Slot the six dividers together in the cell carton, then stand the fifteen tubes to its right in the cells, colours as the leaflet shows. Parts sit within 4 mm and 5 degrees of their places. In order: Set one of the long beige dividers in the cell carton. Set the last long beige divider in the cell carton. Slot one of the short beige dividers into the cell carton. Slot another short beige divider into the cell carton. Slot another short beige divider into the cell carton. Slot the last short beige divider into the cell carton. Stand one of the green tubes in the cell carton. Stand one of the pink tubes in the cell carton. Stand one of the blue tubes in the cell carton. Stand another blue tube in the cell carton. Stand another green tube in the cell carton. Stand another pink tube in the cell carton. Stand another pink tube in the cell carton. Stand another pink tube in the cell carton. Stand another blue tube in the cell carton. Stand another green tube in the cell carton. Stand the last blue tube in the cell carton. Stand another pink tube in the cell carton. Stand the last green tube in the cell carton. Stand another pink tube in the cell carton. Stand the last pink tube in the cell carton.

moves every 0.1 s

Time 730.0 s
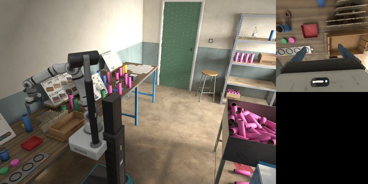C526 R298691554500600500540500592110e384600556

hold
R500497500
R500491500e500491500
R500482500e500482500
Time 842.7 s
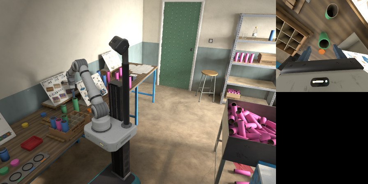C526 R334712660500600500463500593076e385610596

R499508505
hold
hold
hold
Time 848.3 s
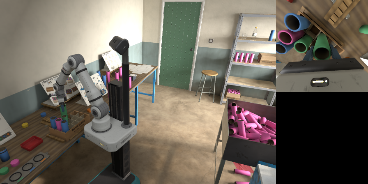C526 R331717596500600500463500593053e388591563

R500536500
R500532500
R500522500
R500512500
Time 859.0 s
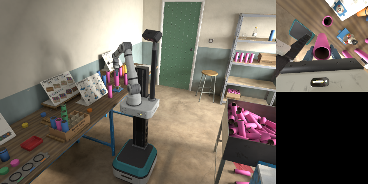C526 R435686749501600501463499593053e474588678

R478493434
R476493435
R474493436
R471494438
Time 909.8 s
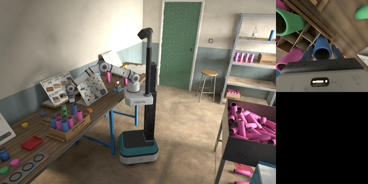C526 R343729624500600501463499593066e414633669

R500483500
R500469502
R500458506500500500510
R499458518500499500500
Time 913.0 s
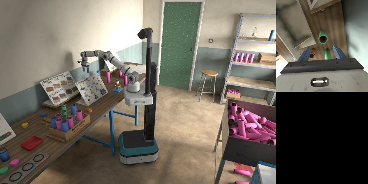C526 R330696801500600500421500562076e412630758

hold
hold
hold
R500507500
R500515501
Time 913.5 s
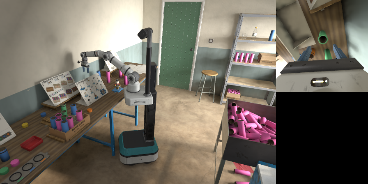C526 R330696801500600501421500562076e412630758

R499528503
R498539503
R498546503
R499546502500500500494
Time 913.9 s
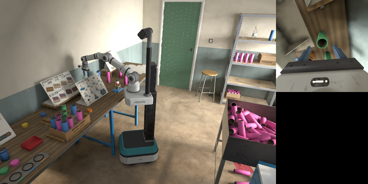C526 R329712802500600500421500562076e409635759

R500541501
R500535500
R500527500
R500518500500500500481
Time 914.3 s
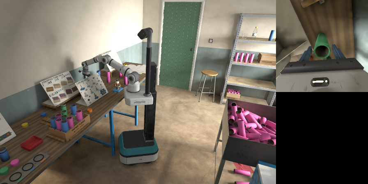C526 R329728803500600500421500562070e407641761

R501509500
hold
hold
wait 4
R500499500
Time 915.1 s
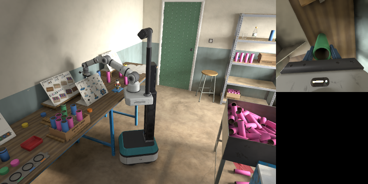C526 R329730803500600500421500562053e407642761

hold
hold
R500491500
R500481500
R501466500
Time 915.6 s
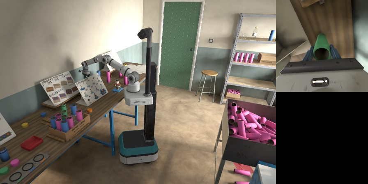C526 R329725803500600500421500562053e407641761

R501453500
R500440500
R501435500
R502433498
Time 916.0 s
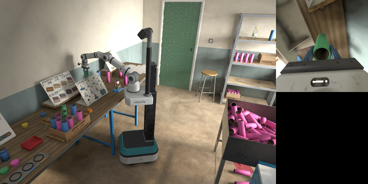C526 R329699803500600500421500562053e410633759

R505433496
R508433493
R510433491
R511435491
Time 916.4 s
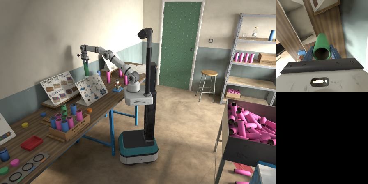C526 R333670799500600501421500562053e414626757

R512440490500501500500
R515453487
R520468482
R526482475500501500500
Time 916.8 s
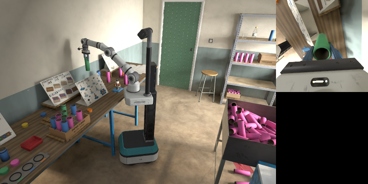C526 R340653793500600501422500563053e419617753

R532492469500502500500
R538497462500503500500
R542498455500503500500
R542498449499503499500
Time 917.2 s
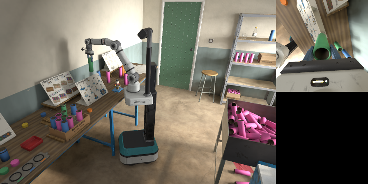C526 R357652776499600501425499566053e439595740

R540499444499504499500
R534500442500505499500
R528499439500505500500
R520499435499505500500
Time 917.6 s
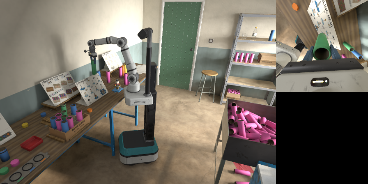C526 R370651754499600501429499570053e458585726

R513500433499506499500
R506501433499506499500
R500503432499506499500
R494505432499506500500
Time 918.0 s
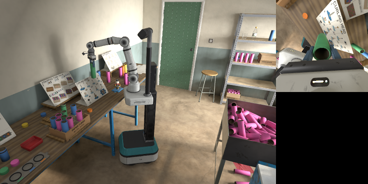C526 R374652722500600501436499577053e466582719

R488509432499506500500
R485512433499506499500
R482513434500506499500
R481513434500506500500
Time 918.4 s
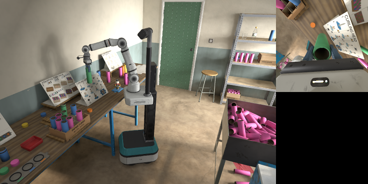C526 R368657694500600501444499583053e459584712

R480512434499506500500
R479512435499505500500
R479513435499505500500
R479514434499505500500
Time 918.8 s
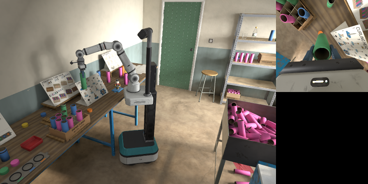C526 R361661670500600501450499586053e447590701

R480513434499505500500
R482513434499505500500
R484513433500505501500
R486514433500505501500
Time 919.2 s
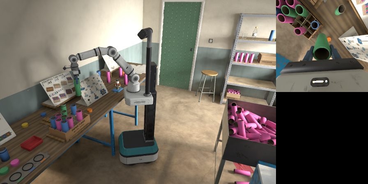C526 R354667638500600501457499590053e435601687

R488514432499504500500
R491514435499504500500
R495514438500503500500
R498517449500502500500
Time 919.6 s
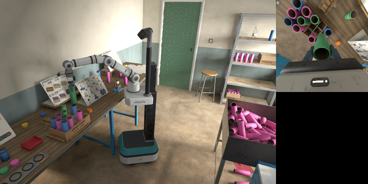C526 R351673611500600501462499592053e425619669

R500523465
R500524482499501500500
R500519493
R500512498
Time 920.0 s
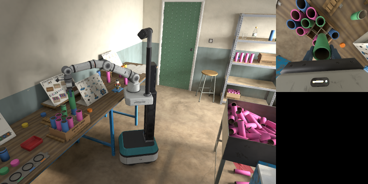C526 R351681604500600501463499593053e422628662

hold
R501500500
hold
hold
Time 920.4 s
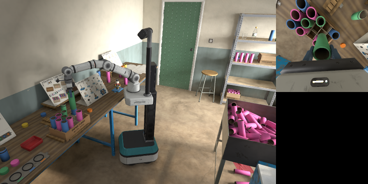C526 R351683604500600500463500593053e422628663

R500506500
R500513500
R500525500
R500535500
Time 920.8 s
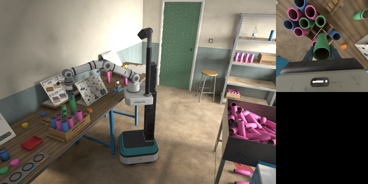C526 R351688604500600500463500593053e422628662

R500540500
R500538500
R501529500
R501521500
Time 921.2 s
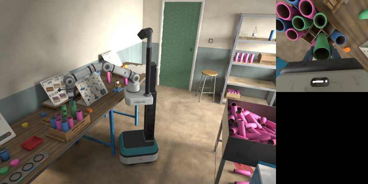C526 R351704604500600501463500593053e421630662

R500515500
R500512501
R500510501
R501508500
